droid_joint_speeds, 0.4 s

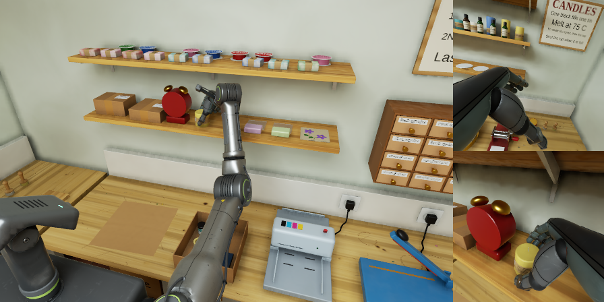R joints 90 20 60 44 -89 28, 841 -51 506, 12 53 -84, 95 17 24, 80, tips 18 8 148, 25 106 149, 4 105 149, -15 103 145, -32 104 131. L joints 33 128 121 69 -108 137, 420 644 567, 63 42 -65, 34 -91 -25, 114, tips 18 13 147, 25 -124 148, 5 -124 149, -15 -125 145, -33 -123 122. Torso joints 675. Camera -191 -450 962, 84 24 -50, 27 -96 0

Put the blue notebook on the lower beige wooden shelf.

[-0.21, -0.01, 0.52, -0.13, 0.23, -0.06, 0.32, 0.000, 0.000, 0.000, 0.000, -0.004, 0.001, -0.002, -0.002, 0.000, 0.000, 0.000, 0.000, -0.001, 0.003, -0.002, 0.00, 0.00, 0.00, 0.00, 0.00, 0.00, 0.00, 0.000, 0.000, 0.000, 0.000, 0.000, 0.000, 0.000, 0.000, 0.000, 0.000, 0.000, 0.000, 0.000, 0.000, 0.000, 0.000]
